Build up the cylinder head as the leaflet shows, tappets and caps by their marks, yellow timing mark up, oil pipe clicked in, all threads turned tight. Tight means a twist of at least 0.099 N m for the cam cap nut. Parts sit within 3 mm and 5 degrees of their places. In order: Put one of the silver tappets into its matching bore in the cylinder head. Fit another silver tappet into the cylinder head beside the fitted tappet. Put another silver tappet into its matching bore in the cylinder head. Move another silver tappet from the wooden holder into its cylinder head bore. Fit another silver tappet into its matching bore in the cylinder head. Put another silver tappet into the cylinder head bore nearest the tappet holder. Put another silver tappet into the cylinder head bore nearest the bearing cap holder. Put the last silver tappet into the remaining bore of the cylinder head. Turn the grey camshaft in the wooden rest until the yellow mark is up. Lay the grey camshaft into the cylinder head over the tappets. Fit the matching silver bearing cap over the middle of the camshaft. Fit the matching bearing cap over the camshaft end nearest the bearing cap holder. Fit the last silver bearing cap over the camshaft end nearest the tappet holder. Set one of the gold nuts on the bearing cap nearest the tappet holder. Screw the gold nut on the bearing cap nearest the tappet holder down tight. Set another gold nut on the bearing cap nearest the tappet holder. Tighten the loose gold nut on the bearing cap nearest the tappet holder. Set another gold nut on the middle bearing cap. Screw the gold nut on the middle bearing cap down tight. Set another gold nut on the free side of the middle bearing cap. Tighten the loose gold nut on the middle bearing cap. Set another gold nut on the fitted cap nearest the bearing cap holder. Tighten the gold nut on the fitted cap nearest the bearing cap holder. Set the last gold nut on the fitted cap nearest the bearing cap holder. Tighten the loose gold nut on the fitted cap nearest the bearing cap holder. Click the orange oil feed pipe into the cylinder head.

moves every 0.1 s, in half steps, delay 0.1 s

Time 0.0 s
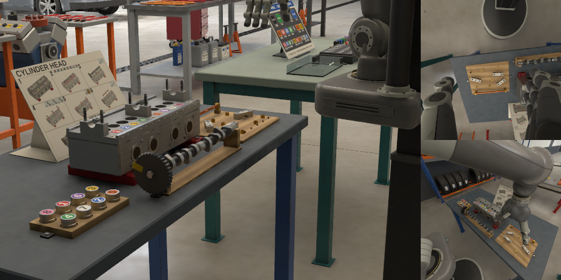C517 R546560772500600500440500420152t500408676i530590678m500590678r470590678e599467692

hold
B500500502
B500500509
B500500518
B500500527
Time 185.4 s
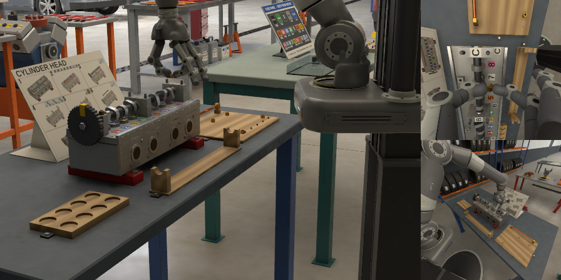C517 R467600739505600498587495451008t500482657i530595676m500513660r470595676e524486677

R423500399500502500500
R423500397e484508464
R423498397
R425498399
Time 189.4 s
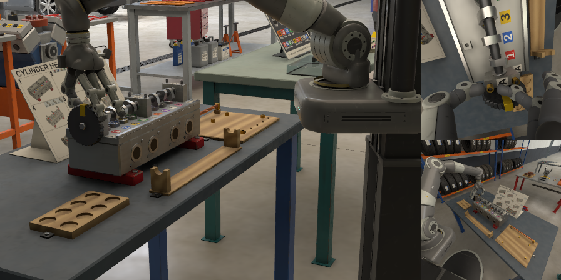C517 R415607670504600496573495431023t500476658i530614666m500522660r470613666e500511635

R500496500500464500500i500507494e500500502
R500494502500432500500i500504496r500506496
R500496502500420500500i500504496
R502498504500418500500r500501499
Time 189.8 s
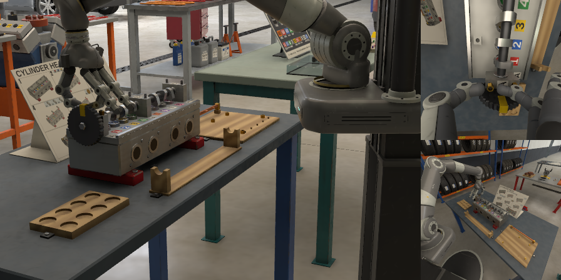C517 R415606670505600498595495468023t500476658i530621660m500522660r470625657e500510637

R498500518500416500500i500503497
R493500527500420500500r500502498
R474504515500434500500r500503497
R462508494500460500500i500503497
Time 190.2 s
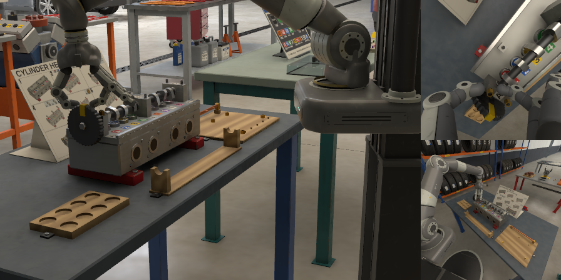C517 R414606674505600501597495522023t500476658i530621661m500522660r470622659e500508642

R482508484500522500500
R506502487500584500500
R508498487500608500500i500503497
R496500479500602502500
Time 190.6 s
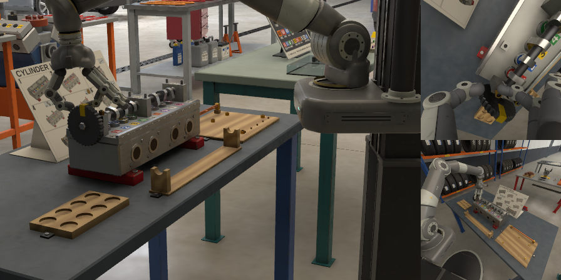C517 R411608673506600500600494492024t500476658i530619662m500523661r470622659e497513642

R507496473500538502500i500503497
R526492481500464500500i500506494m500490497
R525492515500420500500m500492497
R506496537500406500500i500507494m500498499
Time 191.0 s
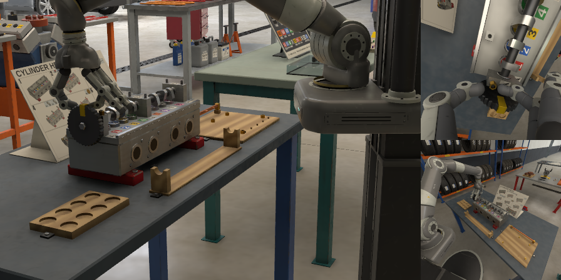C517 R415607669505600499599495485023t500476658i530618663m500522660r470622659e500510638

R477506524500422498500
R460510498500450498500i500503497
R479508486500514500500i500503497
R506502487500580502500
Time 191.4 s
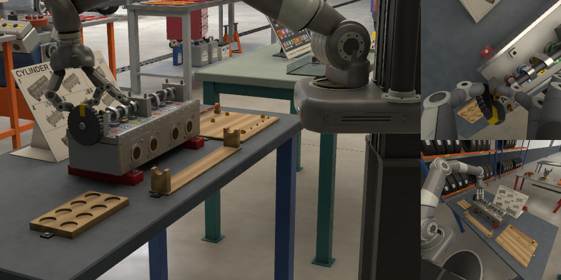C517 R410608673506600502595494531022t500476658i530622660m500521660r470622659e498512644

R509498489500608500500i500505496
R496498479500604500500m500501501
R505496470500544500500i500503497m500499500
R526492467498470502500m500493498
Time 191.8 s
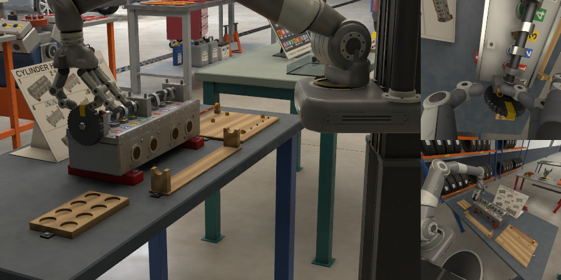C517 R412608673505600498593494463030t500476658i530624657m500529663r470622659e497514640

R524492501500424500500m500492497
R508496535500406500500m500497499
R479504530500420500500
R462510502500446498500m500501500
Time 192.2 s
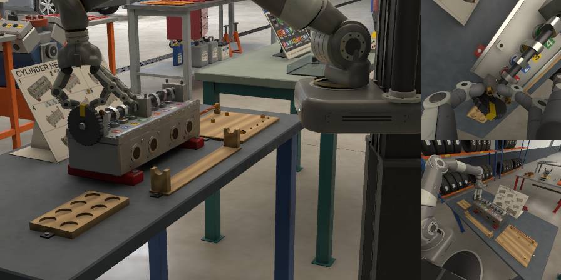C517 R414607674505600501598495519022t500476658i530625657m500521660r470622659e500508641

R477508485500508498500
R504504486500576500500
R507498489500606502500
R496498479500606502500
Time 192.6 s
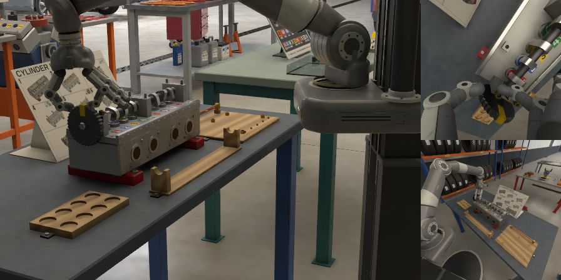C517 R411608673506600500600494496024t500476658i530625657m500524660r470622659e497513642

R503498474500552500500m500496499
R525494477500476500500m500490497
R527492507500426500500m500490497
R512494534500406500500m500496499
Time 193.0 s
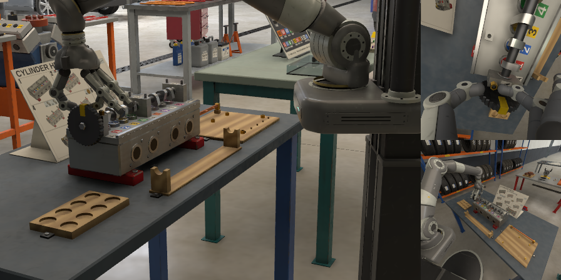C517 R414607669505600499598495482023t500476658i530625657m500522660r470622659e499511637

R483502528500418500500m500500499
R460510502500442500500m500502501
R473508487500502500500
R502504486500570500500m500501501
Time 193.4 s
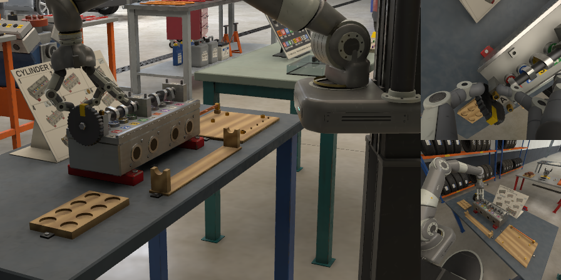C517 R410608673505600501595495532022t500476658i530625657m500521660r470622659e498511644

R509500489500602500500
R498500482500608500500
R503498472500560500500m500498499e506498481
R522492468498484500500m500493497e525466489
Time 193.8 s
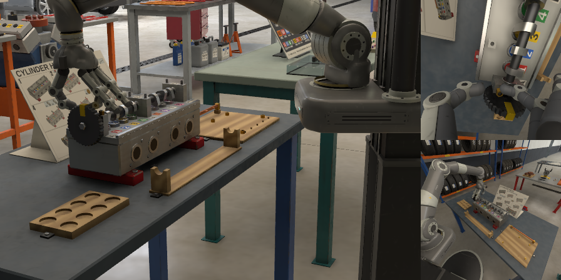C517 R412608673505600499593494464030t500476658i530625657m500529662r470622659e497515640

R525492497500430500500m500491497
R512496534500408500500m500496499
R486502533500416500500m500499500
R463508506500438500500m500501500
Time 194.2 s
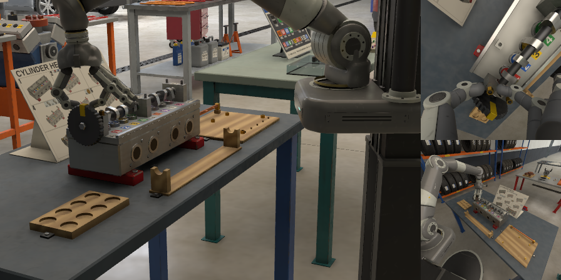C517 R414607674505600501599495515021t500476658i530625657m500520660r470622659e500508641

R471508487500494500500
R500504486500564500500
R509500489500602500500
R498500482500610500500
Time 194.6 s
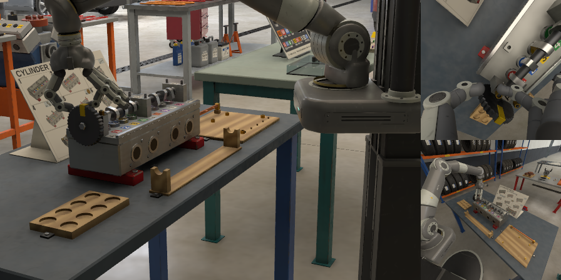C517 R411608673506600500599494490024t500476658i530625657m500523660r470622659e497513642

R501498474500566500500
R519494470500490502500m500493498
R527492495500434500500m500490498
R515492530500408500500m500495499
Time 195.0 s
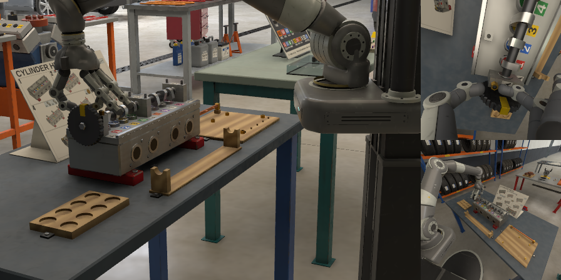C517 R414607669505600499598495478024t500476658i530625657m500523660r470622659e499511638

R500498538500424500500m500499500
R498502520500464498500m500501500
hold
Rm500501500
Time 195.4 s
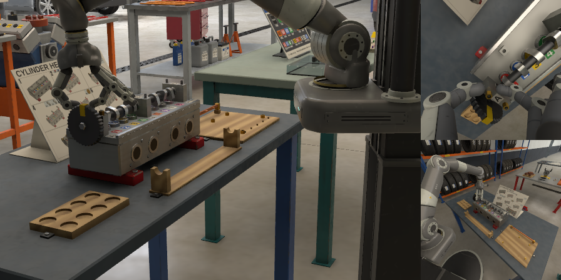C517 R415607675505600501597494522022t500476658i530625657m500521660r470622659e500508643

hold
R488502497500492500500
R467508488500472500500
R470510483500494500500
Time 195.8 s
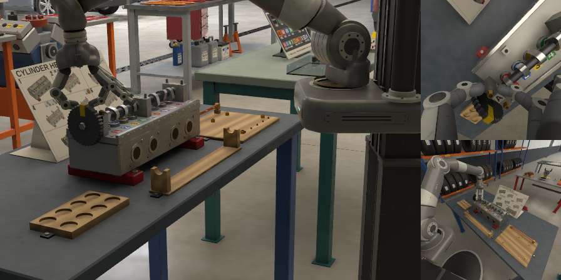C517 R411607674505600502595494532022t500476658i530625657m500521660r470622659e498511644

R496506485500556500500
R510498487500598502500
R500498482498610502500
R499498476498574500500
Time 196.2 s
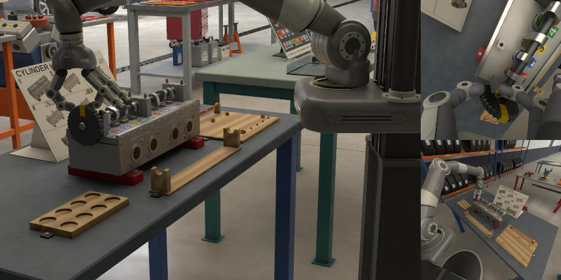C517 R411608673505600499598495482027t500476658i530625657m500526662r470622659e497513641

R517494476500498500500m500492498
R528492497502438500500m500490497
R519492528500408500500m500495498
R492500533500410500500m500499499
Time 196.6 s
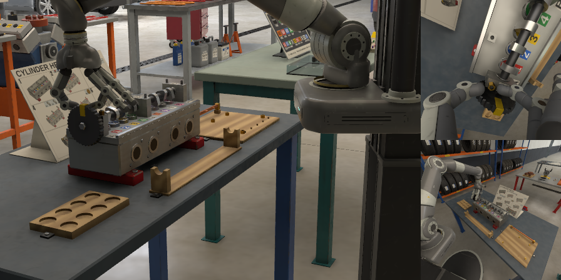C517 R415607670505600500600495494022t500476658i530625657m500521660r470622659e500510638

R464510512500434500500m500501500
R467510488500482500500
R494506485500550500500
R509500489500596500500
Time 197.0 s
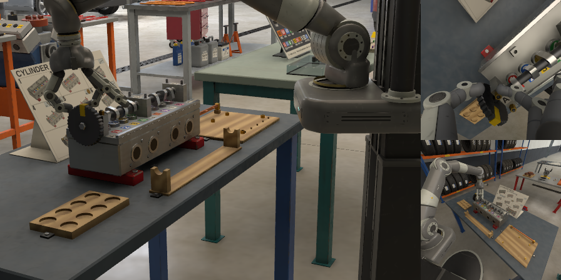C517 R410608672505600501597495524022t500476658i530625657m500521660r470622659e497512644

R502498484500608500500
R499498474500580500500
R516494468498508500500
R526492483500444500500m500492498
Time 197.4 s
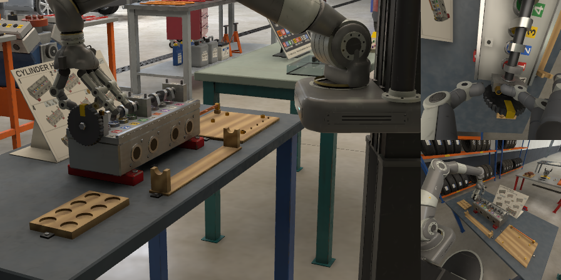C517 R413608670505600498595495468026t500476658i530625657m500525661r470622659e498512638

R517494524500412500500
R494500536500410500500m500499500
R468508515500430500500
R465510490500474500500
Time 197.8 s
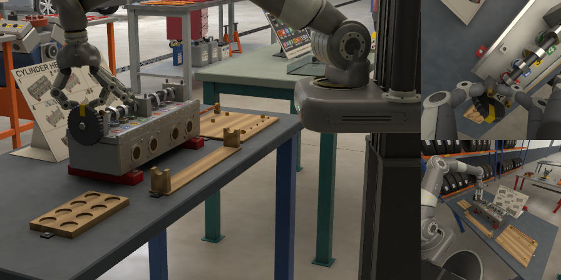C517 R413607674505600501597495525022t500476658i530625657m500521660r470622659e500509642

R490504485500544500500
R509500489500594500500e502504480
R504498484500608500500
R497498475500586500500
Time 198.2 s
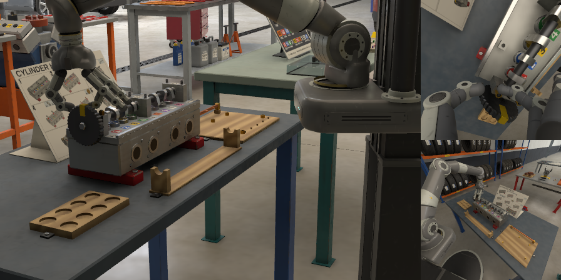C517 R411608673505600500599495486025t500476658i530625657m500524661r470622659e497513642

R513496469498514502500m500496498
R526494481500448502500m500491497
R520492520502414500500m500493498
R498498536500408498500m500498500
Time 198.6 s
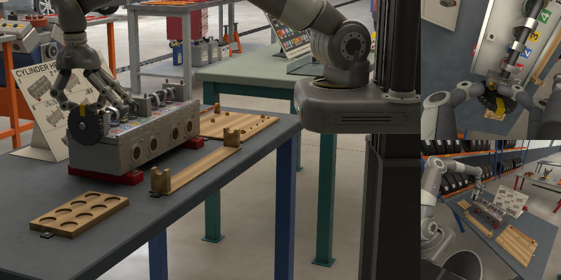C517 R415607670505600500599495490023t500476658i530625657m500522660r470622659e500510638

R472508517498428498500
R463510492m500501501
R487504487502536500500m500501500
R509500489502590500500
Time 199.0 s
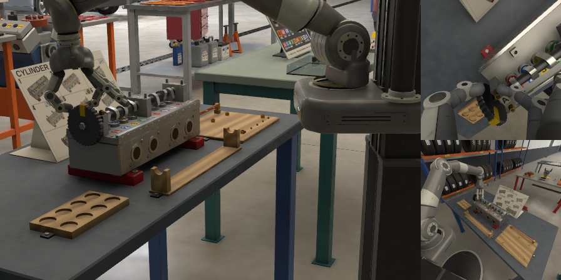C517 R410608672506600501596494527022t500476658i530625657m500521660r470622659e497512645

R506498487500608502500m500501500
R496498477498592502500
R511496469498522500500
R527494475500452500500m500492497
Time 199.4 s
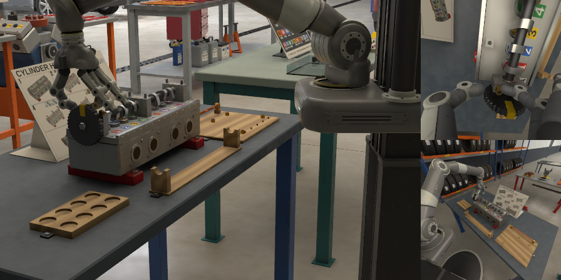C517 R412608672505600498593495463030t500476658i530625657m500529662r470622659e497514640

R521494512502416500500m500493497
R500496536500408500500m500498499
R473504523500426498500
R462510496500462500500m500501501
